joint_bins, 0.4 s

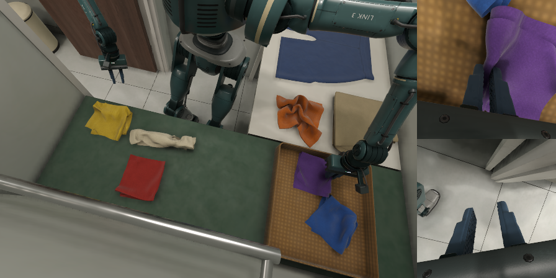R joints 25 86 -89 124 14 -35 34, 239 -355 737, 31 7 -95, 69 -70 17, 29. L joints 11 107 -66 89 107 -31 -4, 228 662 833, 8 14 -99, 24 -96 -12, 9. Torso joints 420. Base. Camera 575 290 1530, -33 -13 -93, -48 88 5

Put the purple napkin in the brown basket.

128 128 128 128 128 128 128 66 135 123 116 104 146 129 100 14 128 128 128 128
